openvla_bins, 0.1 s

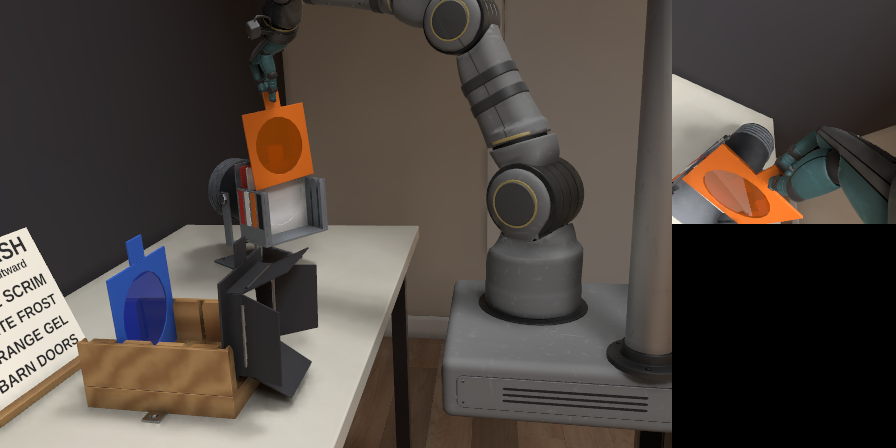R -122 -236 1159, 15 93 34, -60 -19 78, 0, tips 12 33 104, 19 43 106, 3 46 105. Base. Camera 413, -6 -96 -26

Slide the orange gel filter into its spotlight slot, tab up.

129 130 129 128 128 128 0 128 128 128 128 128 128 128 128 128 128 128 128
